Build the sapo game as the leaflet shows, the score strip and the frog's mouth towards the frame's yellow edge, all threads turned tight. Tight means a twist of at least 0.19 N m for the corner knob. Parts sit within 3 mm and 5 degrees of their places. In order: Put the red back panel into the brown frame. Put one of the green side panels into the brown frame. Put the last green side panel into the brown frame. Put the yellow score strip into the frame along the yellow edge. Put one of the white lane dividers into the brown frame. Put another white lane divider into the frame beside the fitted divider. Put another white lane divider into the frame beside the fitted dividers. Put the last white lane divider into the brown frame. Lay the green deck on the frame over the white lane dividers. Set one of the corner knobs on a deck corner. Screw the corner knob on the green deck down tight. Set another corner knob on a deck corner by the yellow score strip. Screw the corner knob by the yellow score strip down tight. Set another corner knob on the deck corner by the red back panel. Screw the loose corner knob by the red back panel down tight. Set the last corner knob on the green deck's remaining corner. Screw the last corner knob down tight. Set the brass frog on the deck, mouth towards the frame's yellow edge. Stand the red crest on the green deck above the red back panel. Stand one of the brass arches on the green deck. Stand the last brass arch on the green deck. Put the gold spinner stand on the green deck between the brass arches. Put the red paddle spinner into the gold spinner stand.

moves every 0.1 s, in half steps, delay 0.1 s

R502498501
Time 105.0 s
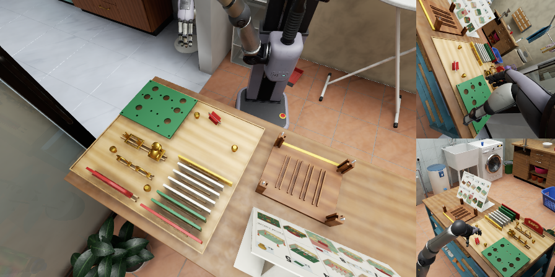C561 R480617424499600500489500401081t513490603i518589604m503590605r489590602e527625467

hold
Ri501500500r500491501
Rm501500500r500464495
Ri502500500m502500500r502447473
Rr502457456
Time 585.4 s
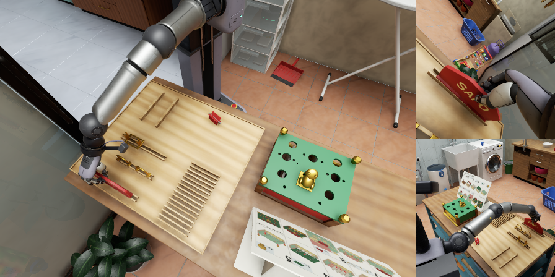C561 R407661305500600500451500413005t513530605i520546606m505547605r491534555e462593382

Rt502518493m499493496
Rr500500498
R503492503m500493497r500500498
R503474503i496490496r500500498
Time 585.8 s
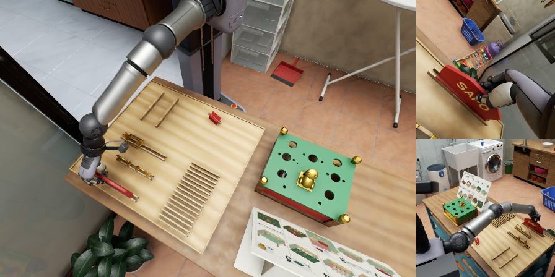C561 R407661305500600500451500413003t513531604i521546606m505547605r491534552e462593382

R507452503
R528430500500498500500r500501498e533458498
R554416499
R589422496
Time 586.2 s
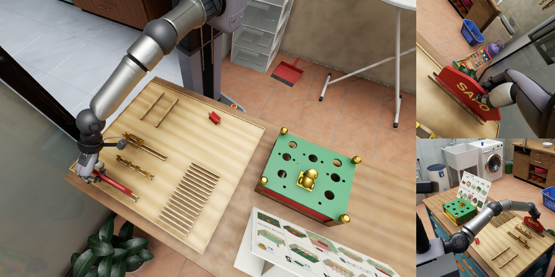C561 R409654305500600500451500413003t512531604i519546606m505547605r491535550e463589382

R615434496r500501498
R633446496
R640452494
R642456493
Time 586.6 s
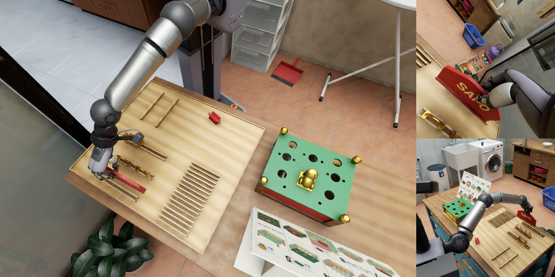C561 R426644304500600500451500413003t512531604i519546606m505547605r491536548e477578382

R642458493
R642460493500498500500
R643462496
R643464496e605500524
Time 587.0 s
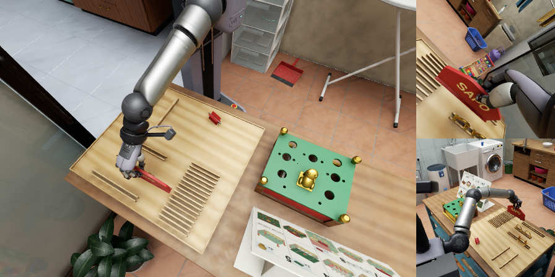C561 R448638303500600500452499412003t512531604i519546606m505547605r491536547e494572384

R644464494
R644464494
R645464492
R642464493500498500500
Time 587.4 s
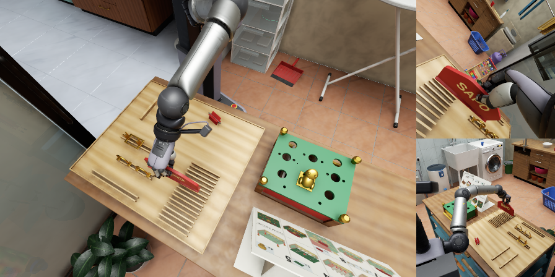C561 R471632302500600500452500412003t512531604i519546606m505547605r491536547e510572388

R642464493
R642464493
R644464494
R644464494
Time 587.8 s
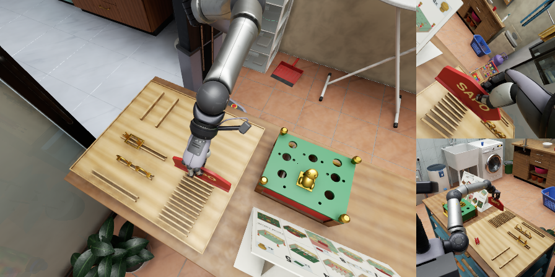C561 R493627300499600500453499412003t512531604i519546606m505547605r491536547e522575393

R643464496
R640464494501498498500
R633466496
R611472496
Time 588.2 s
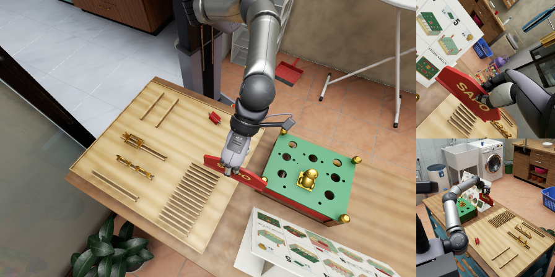C561 R515622299500600500453500412003t512531604i519546606m505547605r491536547e529579396

R584478498
R551484501
R527490502
hold
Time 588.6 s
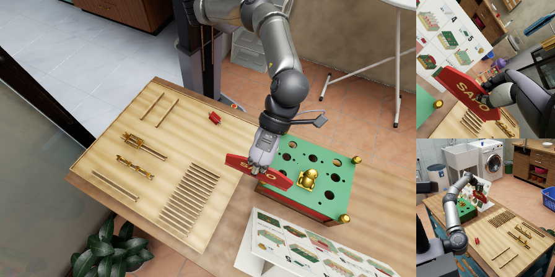C561 R528619298500600500453500412003t512531604i519546606m505547605r491536547e529582395

hold
hold
hold
B503502500
B513508500
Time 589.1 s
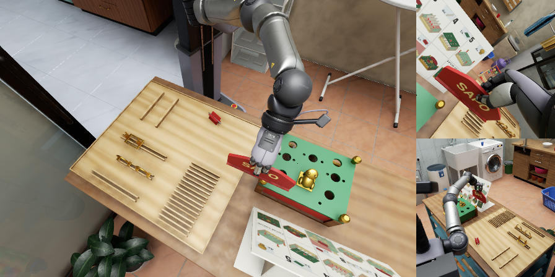C561 R529619298500600500454500411003t512531604i519546606m505547605r491536547e529582394

B526517500
B538524500
B546529500
B549531500
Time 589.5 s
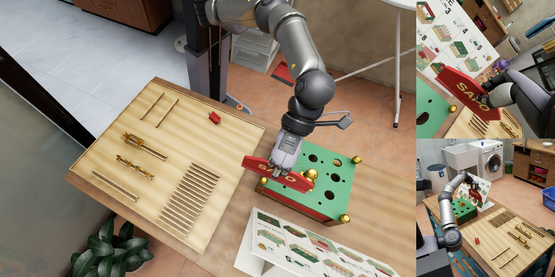C561 R542619296500600500454500411003t512531604i519546606m505547605r491536547e540582392

B546529500
B539524500
B528518500
B515510500
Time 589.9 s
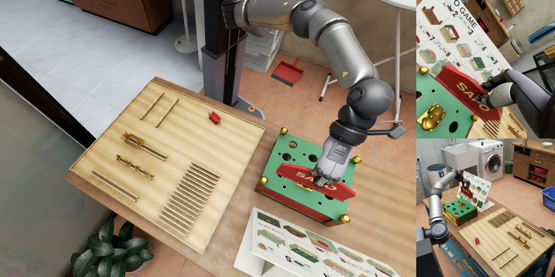C561 R564619291500600500454500411003t512531604i519546606m505547605r491536547e562582388

hold
R492496505
hold
hold
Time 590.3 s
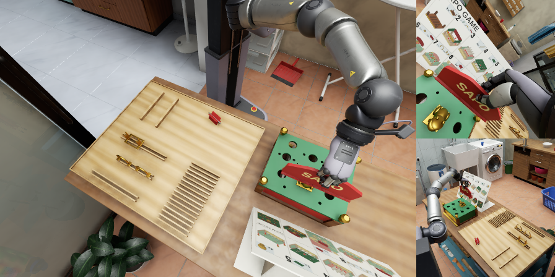C561 R565619291500600500454500411003t512531604i519546606m505547605r491536547e567582387

hold
hold
hold
R500516504
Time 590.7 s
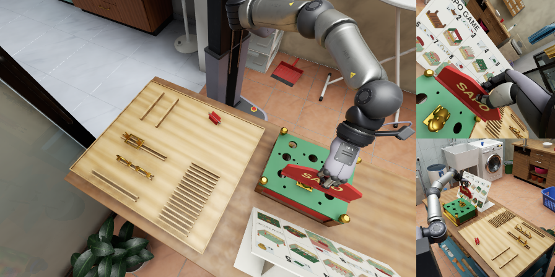C561 R566619291500600500454500411003t512531604i519546606m505547605r491536547e567582387

R503538503
R507568503
R506582500
R506580500
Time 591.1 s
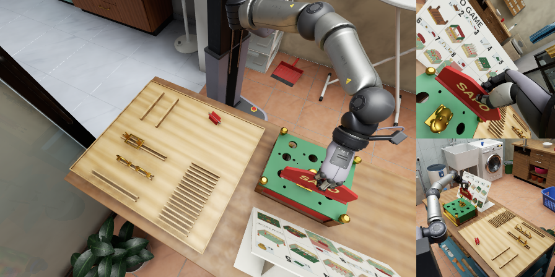C561 R567626291500600500454500411003t512531604i519546606m505547605r491536547e568584387

R506566502t504517493i499490496r500500499
R503542503
hold
hold
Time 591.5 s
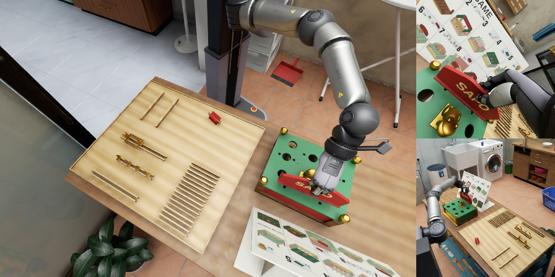C561 R567636290500600500454500411003t513531604i521546606m505547605r491536547e570588387

R501500503
hold
hold
R499504504497502501500
R496510505497504503500
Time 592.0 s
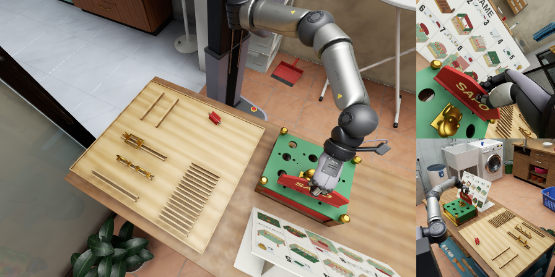C561 R567637290500600500454500411003t513531604i521546606m505547605r491536547e570589387

R495516507494506504500
R495520507494508504500
R498522506
R499522504
